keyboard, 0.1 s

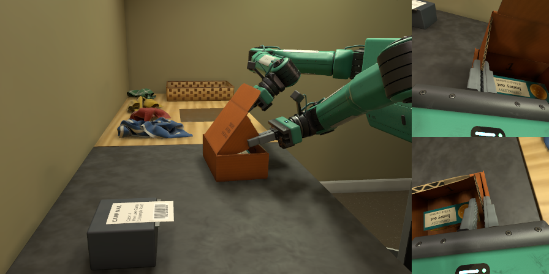R 99 250 1084, -74 67 -11, -11 4 99, 12. L 125 275 898, -95 26 -18, -20 -1 98, 2. Base. Camera 382, 0 28 96, 100 0 0

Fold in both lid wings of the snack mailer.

R> d12 r13 w4 q1 z13 L> x2
